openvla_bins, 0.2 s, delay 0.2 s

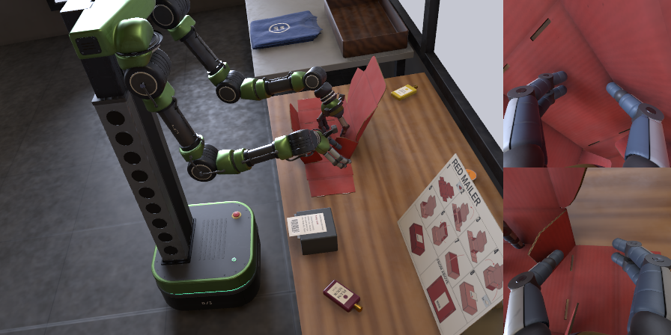R 320 -46 1740, 77 37 52, 16 68 -72, 72, tips 0 -44 146, 12 44 146, -12 44 146. L 320 -142 1905, 16 71 68, 74 37 -56, 58, tips 0 38 145, 12 -37 146, -12 -38 146. Base. Camera 1235, -15 -73 -67

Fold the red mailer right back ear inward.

129 127 128 128 128 128 149 128 128 128 128 128 128 128 128 128 128 128 128 127 128 128 127 128 128 128 128 128 128 128 128 128 128 128 128
